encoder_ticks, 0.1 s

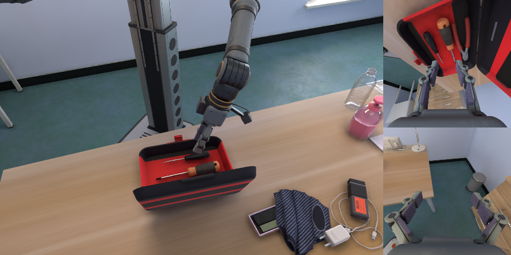R joints 5 25 101 54 -50 146, 613 -231 319, 75 43 -50, 52 -86 4, 106. L joints -12 57 74 82 -60 89, 402 503 134, 25 -27 -93, 91 40 12, 41. Torso joints 871. Camera 842 727 692, -61 -34 -71, -47 88 -2
2100,2338,3200,2668,1473,3706,106,1906,2691,2889,2984,1362,3061,41,871

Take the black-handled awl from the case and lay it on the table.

2100,2338,3199,2667,1473,3706,106,1861,2669,2824,3128,1400,3065,41,871
